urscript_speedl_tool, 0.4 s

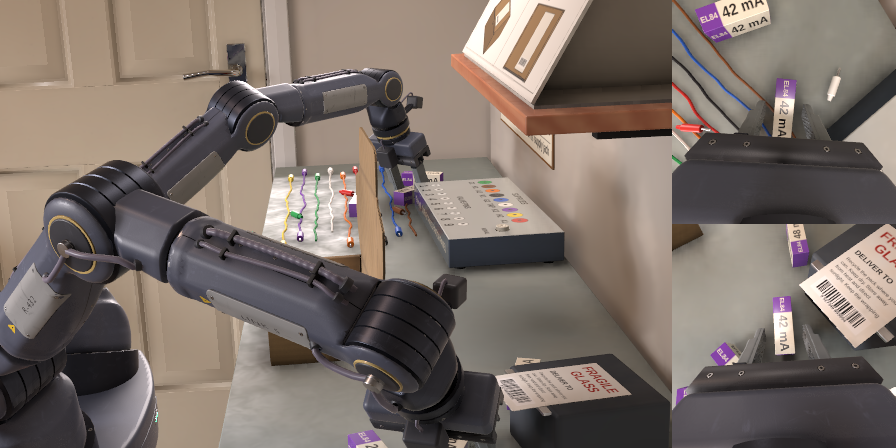R 90 461 885, 24 75 62, 93 0 -37, 53. L 123 460 1918, 26 93 26, 72 0 -70, 53. Base. Camera 483, -1 26 96, 100 5 0

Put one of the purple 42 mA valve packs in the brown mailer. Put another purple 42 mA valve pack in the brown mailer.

speedl(in_tool([-0.001, -0.001, 0.004, 0.00, 0.00, 0.00]), a=5) # right
rq_move(146) # right
speedl(in_tool([-0.001, 0.001, 0.003, 0.01, 0.00, 0.00]), a=5) # left
rq_move(147) # left
set_base([0.000, 0.000, 0.000])
